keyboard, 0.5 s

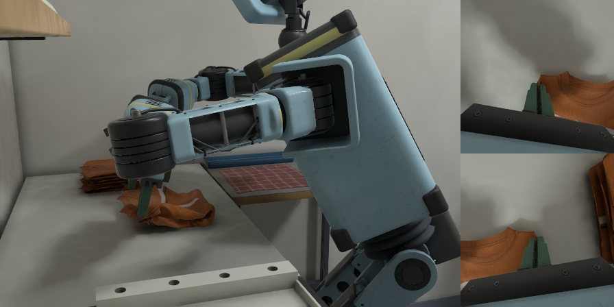R -272 391 1300, -23 97 -7, -27 1 96, 5. L -206 386 1083, -23 97 -3, -25 -4 97, 4. Base. Camera 1251, 0 23 97, 100 1 0

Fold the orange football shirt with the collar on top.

R> d4 r68 k1 j4 x5 L> d3 r68 s1 i1 e1 j5 x4
